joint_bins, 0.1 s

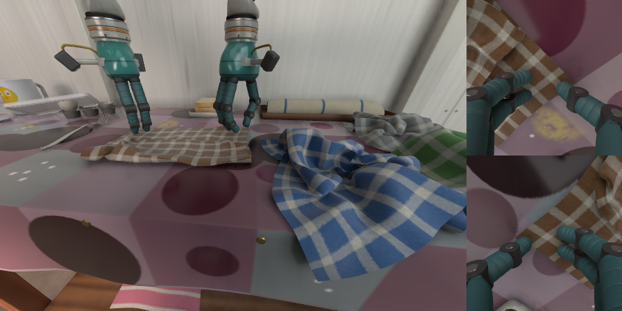R joints 116 32 -81 79 93 -84 -66, 530 30 823, 0 0 -100, -75 67 0, 27, tips 0 -23 146, 12 22 147, -12 22 147. L joints 129 76 -112 107 -77 65 99, 502 258 823, 0 0 -100, 68 74 0, 26, tips 0 22 145, 12 -21 147, -12 -21 147. Torso joints 376. Base. Head 6 29. Camera 185 9 926, 87 9 -48, 10 -99 0

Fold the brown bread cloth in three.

128 128 128 128 128 128 128 55 128 128 128 128 128 128 128 128 128 127 128 128 128 128 127 128 55 128 128 128 128 128 128 128 128 128 128 128 128 128 128 128
